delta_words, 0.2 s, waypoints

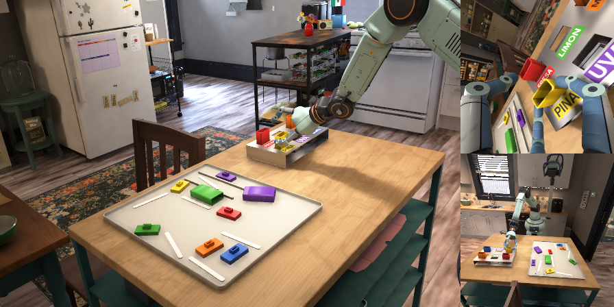R 136 472 1227, -65 53 55, 40 85 -35, 65, tips 0 -44 147, 33 23 145, -32 21 145. Base. Camera 574, -3 40 92, 100 6 0

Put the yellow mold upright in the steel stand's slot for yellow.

R right 1 down 2 tipaway 0 open 1t500500500i497503500m501504500 B500500500
